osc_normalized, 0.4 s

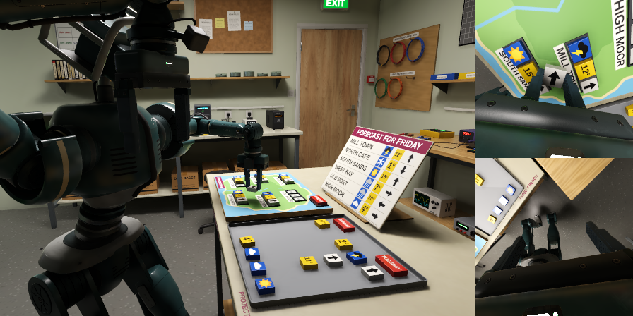R 358 -214 366, 0 0 -100, 0 -100 0, 110. L 251 456 75, 0 0 -100, 100 -7 0, 35. Base. Camera 648 -583 433, -40 89 -22, 92 40 -2

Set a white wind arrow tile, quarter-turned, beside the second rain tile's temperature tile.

[0.000, 0.000, 0.000, 0.000, 0.000, 0.000, -1.00, -0.396, 0.531, -0.002, -0.013, -0.006, 0.602, 0.51, 0.000, 0.000, 0.000]
